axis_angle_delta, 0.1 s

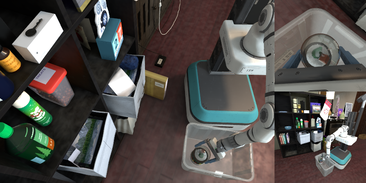R 469 -188 223, 19 -67 -72, -82 -52 26, 99. Camera 736 -510 1438, -49 -7 -87, -6 100 -5

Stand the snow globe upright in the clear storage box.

position: 0.1 0.1 -3.3; rotation: 0.17 -0.46 0.87 0.2; gripper: 8.3
